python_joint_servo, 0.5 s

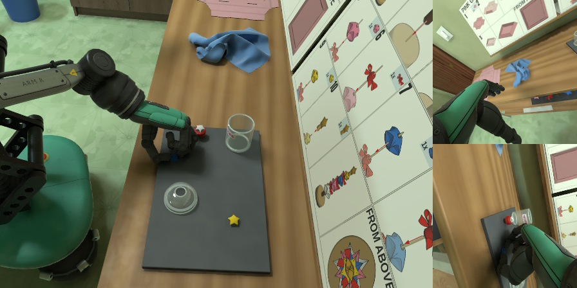R joints 25 71 -52 110 9 -60 48, 462 -410 10, 4 -51 -86, 100 5 2, 6, tips 17 32 106, 18 60 108, 7 45 64, -10 43 57, -21 41 52. L joints 36 3 -43 120 -2 -114 42, 431 -7 208, 0 0 -100, -100 0 0, 96, tips 15 12 123, 21 -106 124, 4 -106 125, -13 -107 122, -28 -104 102. Torso joints 278. Camera 369 -799 538, 26 59 -76, 94 -33 6
right.servo_j([0.436, 1.238, -0.903, 1.915, 0.155, -1.041, 0.833])
right.gripper.move(0.006)
right.move_thumb(0.017, 0.032, 0.106)
right.move_index(0.018, 0.060, 0.108)
right.move_middle(0.007, 0.045, 0.064)
right.move_ring(-0.010, 0.043, 0.057)
right.move_little(-0.021, 0.041, 0.052)
left.servo_j([0.630, 0.050, -0.743, 2.102, -0.039, -1.991, 0.727])
left.gripper.move(0.096)
left.move_thumb(0.015, 0.012, 0.123)
left.move_index(0.021, -0.106, 0.124)
left.move_middle(0.004, -0.106, 0.125)
left.move_ring(-0.013, -0.107, 0.122)
left.move_little(-0.028, -0.104, 0.102)
torso.move(0.278)

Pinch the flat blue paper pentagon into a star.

right.servo_j([0.419, 1.382, -0.914, 1.948, 0.208, -0.736, 0.678])
right.gripper.move(0.016)
right.move_thumb(0.017, 0.026, 0.106)
right.move_index(0.017, 0.069, 0.108)
right.move_middle(0.007, 0.043, 0.072)
right.move_ring(-0.010, 0.042, 0.061)
right.move_little(-0.021, 0.040, 0.056)
